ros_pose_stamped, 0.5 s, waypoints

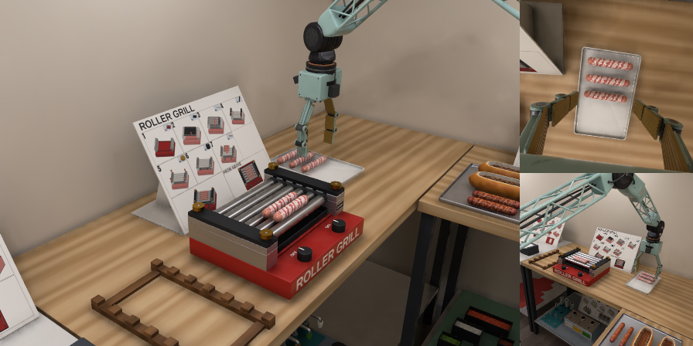R 958 -291 79, 0 0 -100, -5 -100 0, 136. Base. Camera 195 1043 688, 54 -73 -42, -80 -60 1
pose: {position: {x: 0.9576, y: -0.2907, z: 0.0788}, orientation: {x: 1.000, y: -0.026, z: 0.002, w: 0.001}}
gripper: {position: 0.1361}
base: {forward: 0.0000, left: 0.0000, turn_left: 0.000}

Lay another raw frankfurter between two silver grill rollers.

pose: {position: {x: 0.9578, y: -0.2886, z: 0.0288}, orientation: {x: 1.000, y: -0.026, z: 0.001, w: 0.001}}
